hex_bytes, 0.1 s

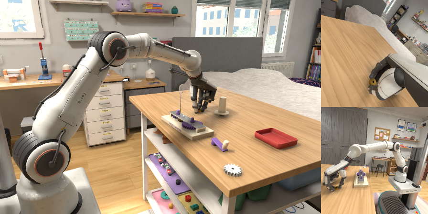R 202 373 1092, 0 100 -1, 67 1 74, 19, tips 20 43 176, 34 83 178, 9 84 178, -15 61 79, -31 59 72. Base. Camera 393, 0 32 95, 100 0 0

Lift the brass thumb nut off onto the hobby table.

8018087F1800800800DDD8017DB80080281C7FF80181C803800800800800800800800800800
